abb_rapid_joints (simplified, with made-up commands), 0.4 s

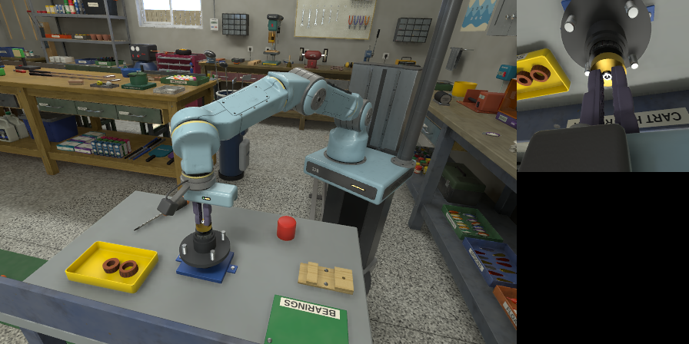R joints -8 66 -14 39 -14 90 120, 768 45 137, 1 0 -100, -54 84 0, 8. Torso joints 578. Camera 1024 470 505, -63 -63 -46, -72 70 3
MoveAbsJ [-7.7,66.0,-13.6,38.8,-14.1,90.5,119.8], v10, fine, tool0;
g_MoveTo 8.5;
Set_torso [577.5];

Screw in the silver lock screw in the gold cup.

MoveAbsJ [-10.0,65.9,-21.0,40.4,-6.9,90.2,154.1], v80, fine, tool0;
g_MoveTo 0.0;
